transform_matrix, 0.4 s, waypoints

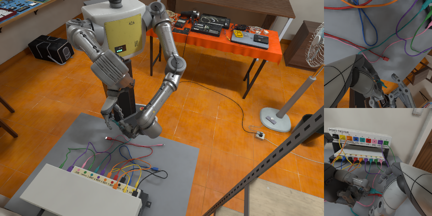R 401 -256 108, 45 5 -89, 24 -97 7, 46, tips 11 7 134, 17 92 136, 7 47 80, -11 44 71. L 421 -246 104, -95 -31 0, -4 10 99, 0, tips 18 -41 121, 19 -60 123, 7 -48 68, -11 -47 60. Base. Camera 998 -435 923, -50 42 -76, 60 80 4
right matrix: 0.863 0.240 0.445 0.401 0.244 -0.968 0.049 -0.256 0.443 0.066 -0.894 0.108; gripper: 0.046; thumb: 0.011 0.007 0.134; index: 0.017 0.092 0.136; middle: 0.007 0.047 0.080; ring: -0.011 0.044 0.071
left matrix: 0.309 -0.035 -0.950 0.421 -0.945 0.096 -0.311 -0.246 0.102 0.995 -0.004 0.104; gripper: 0.000; thumb: 0.018 -0.041 0.121; index: 0.019 -0.060 0.123; middle: 0.007 -0.048 0.068; ring: -0.011 -0.047 0.060
base: 0.000 0.000 0.000

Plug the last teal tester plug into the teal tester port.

right matrix: 0.863 0.240 0.445 0.401 0.244 -0.968 0.050 -0.256 0.443 0.066 -0.894 0.108; gripper: 0.023; thumb: 0.015 0.023 0.134; index: 0.017 0.075 0.135
left thumb: 0.017 -0.051 0.117; index: 0.021 -0.050 0.118; middle: 0.007 -0.048 0.067
